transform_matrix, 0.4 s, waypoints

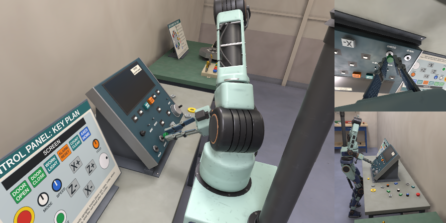R 247 -290 921, 84 13 -53, -35 87 -35, 22. Base. Camera 68 563 1480, 20 -86 -47, -96 -28 9
matrix: -0.416 -0.353 0.838 0.247 -0.480 0.868 0.128 -0.290 -0.772 -0.349 -0.531 0.921; gripper: 0.022
base: 0.000 0.000 0.000

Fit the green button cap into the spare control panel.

matrix: -0.404 -0.349 0.845 0.250 -0.482 0.867 0.127 -0.291 -0.777 -0.356 -0.519 0.915; gripper: 0.013
